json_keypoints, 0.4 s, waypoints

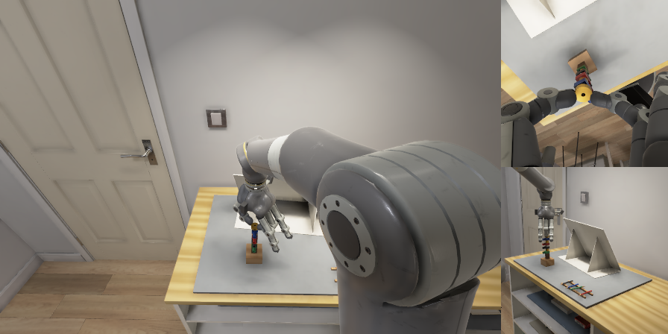R 476 224 998, 0 -1 -100, -44 -90 1, 18, tips 0 -23 158, 30 108 170, 0 18 161, -30 95 177. Base. Camera 26 170 1574, 80 12 -59, 15 -99 0
{"arm": {"points": [476.0, 225.7, 1118.5, 484.1, 241.3, 998.3, 467.4, 207.2, 998.7], "thumb": [0.0, -23.2, 158.5], "index": [30.3, 108.1, 170.2], "middle": [0.0, 18.0, 160.5], "ring": [-30.3, 94.7, 176.6]}, "base": [0.0, 0.0, 0.000]}

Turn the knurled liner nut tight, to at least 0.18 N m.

{"arm": {"points": [476.4, 225.9, 1117.3, 485.3, 229.9, 997.2, 463.8, 220.7, 997.5], "thumb": [0.0, -9.8, 151.2], "index": [30.3, 108.3, 170.4], "middle": [0.0, -1.3, 149.2], "ring": [-30.3, 94.6, 176.7]}}
